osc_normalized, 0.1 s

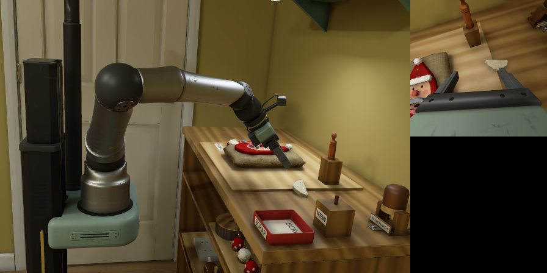R 535 -133 84, 65 -6 -76, -18 -98 -7, 96. Camera 75 -1113 404, 22 94 -25, 98 -21 7

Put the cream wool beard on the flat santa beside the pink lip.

[0.019, -0.093, -0.022, 0.013, 0.001, -0.016, -0.75]
